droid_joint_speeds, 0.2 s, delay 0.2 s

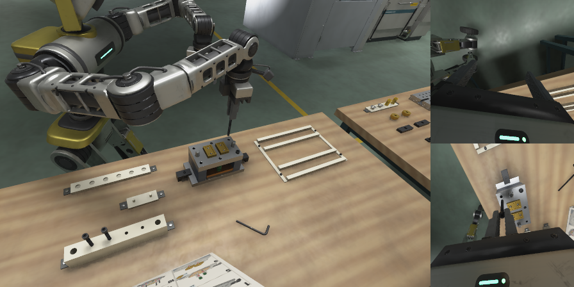R joints 102 18 -88 69 -81 99 -153, 523 -82 211, 0 0 -100, 43 -90 0, 12. L joints 104 54 -96 118 100 -91 -28, 381 200 157, 0 0 -100, 100 -3 0, 106. Torso joints 409. Base. Camera 509 -646 627, -3 71 -70, 99 12 8

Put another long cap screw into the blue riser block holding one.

[-0.01, -0.01, -0.01, 0.00, -0.01, -0.02, 0.01, 1.00, 0.00, 0.00, 0.00, 0.00, 0.00, 0.00, 0.00, 0.04, 0.000, 0.000, 0.000, 0.00]
